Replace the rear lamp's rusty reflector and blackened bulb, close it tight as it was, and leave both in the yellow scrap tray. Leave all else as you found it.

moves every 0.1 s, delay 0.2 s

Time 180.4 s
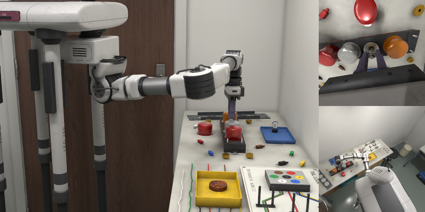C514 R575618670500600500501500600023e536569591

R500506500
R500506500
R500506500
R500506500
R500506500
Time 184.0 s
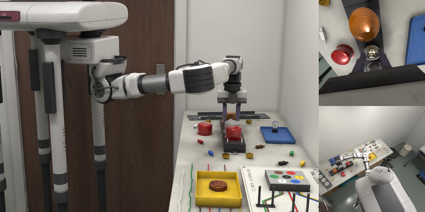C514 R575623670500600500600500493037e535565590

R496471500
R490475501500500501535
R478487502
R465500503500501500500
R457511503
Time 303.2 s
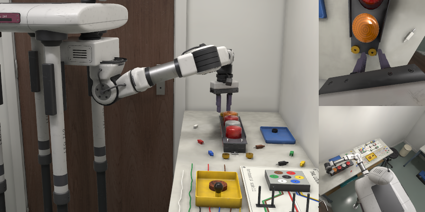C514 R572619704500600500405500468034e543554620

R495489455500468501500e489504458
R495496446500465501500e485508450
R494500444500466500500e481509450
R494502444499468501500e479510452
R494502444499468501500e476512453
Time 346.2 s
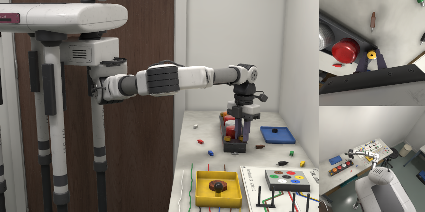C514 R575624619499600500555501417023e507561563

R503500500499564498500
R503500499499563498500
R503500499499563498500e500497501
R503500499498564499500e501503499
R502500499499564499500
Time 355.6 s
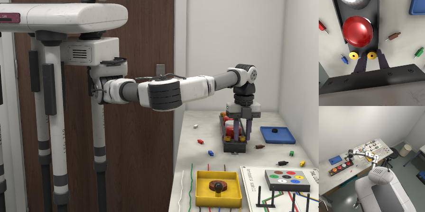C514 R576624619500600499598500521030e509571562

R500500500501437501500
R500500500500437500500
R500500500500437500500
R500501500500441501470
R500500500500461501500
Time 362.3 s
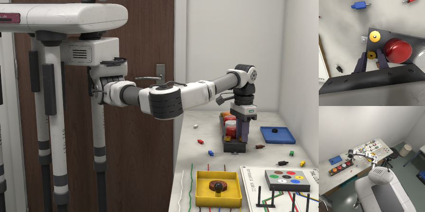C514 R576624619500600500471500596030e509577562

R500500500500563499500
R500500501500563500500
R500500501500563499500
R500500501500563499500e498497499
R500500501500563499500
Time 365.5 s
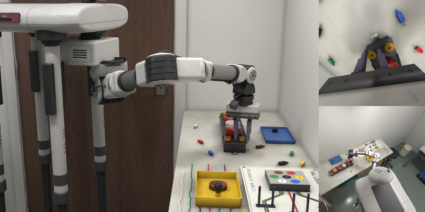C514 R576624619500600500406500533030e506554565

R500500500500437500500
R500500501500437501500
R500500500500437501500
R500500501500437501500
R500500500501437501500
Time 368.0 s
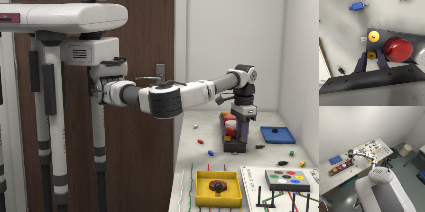C514 R576624619500600500473500596024e509576562

R500500501500561499500
R500500501499564499500e499497499
R500500501499563499500
R500500501500563499500
R500500501500563499500
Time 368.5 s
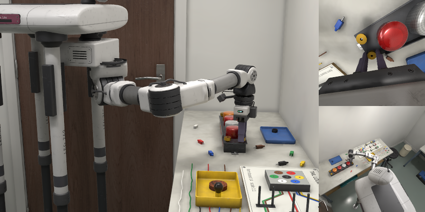C514 R576624619500600500536500593023e509575562

R500500501500563499500
R500500501499563499500
R500500501499563499500
R500500501499563499500
R500500501500563499500
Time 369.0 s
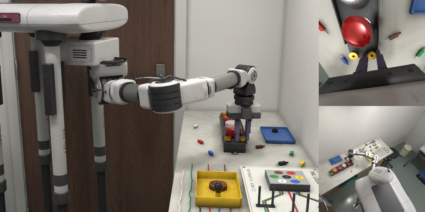C514 R576625619499600500600501498023e509572562

R500500501500563498500
R500499500499563498500
R500499500499563499500
R500499501499563499500e499492501
R500499501499563499500
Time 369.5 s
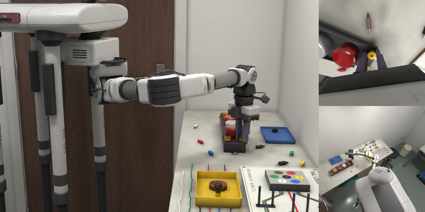C514 R576625619500600500542500409023e508567562

R500499501499563499500
R500499500499564499500
R500499500499563499500
R500499500500563499500
R500499501500563499500
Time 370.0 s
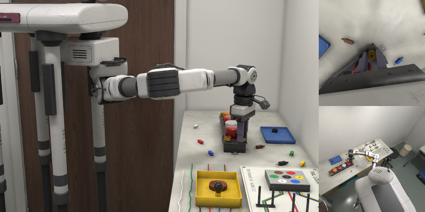C514 R576625619500600500437500423023e507563563

R500499500500564499500
R501499500499560499500
R500499500500540500500
R500499500500517500500
hold
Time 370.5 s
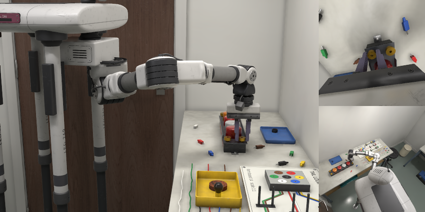C514 R576625619500600500402500520025e506555565

hold
hold
hold
R500499499500500500510
hold
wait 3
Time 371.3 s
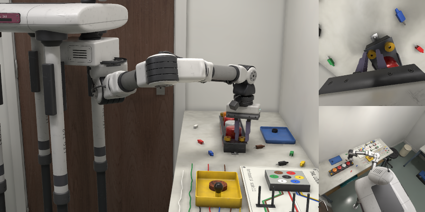C514 R576625619500600500406500534027e506554565

hold
R500491500500495500526
R500475501500486500500e498494501
R496459501500477500500e494490500
R489450502500471501500e491490498
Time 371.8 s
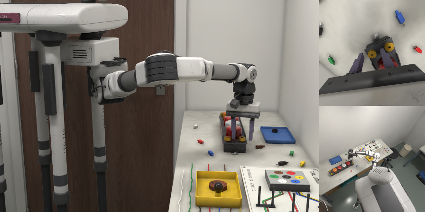C514 R576622619500600500404500529055e506554565

R480450502500468501520e487495494
R470455503500467501500e483496492
R466463503500470501500
R467470503500475501500
R476481502500483500500
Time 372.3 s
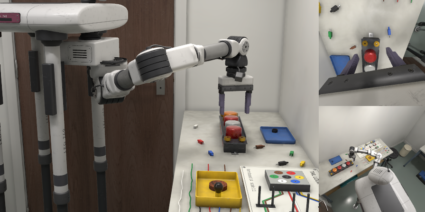C514 R566599620500600500403500477080e500550563

R489492501500492500500
hold
hold
R500500500
hold
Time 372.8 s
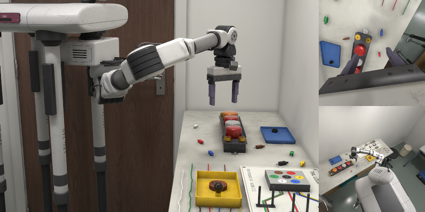C514 R558592621500600499409500458080e494548561

hold
hold
hold
hold
hold
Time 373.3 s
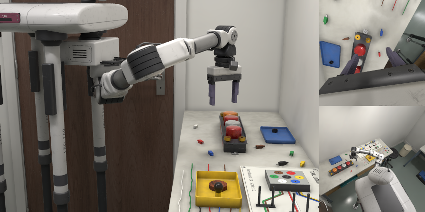C514 R558592621500600499409500458080e495548561

hold
hold
hold
hold
hold
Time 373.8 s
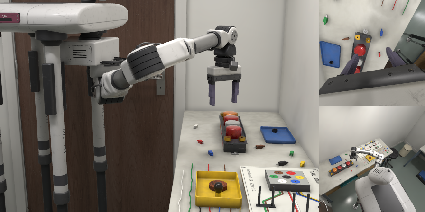C514 R558592621500600499409500458080e495548561

done
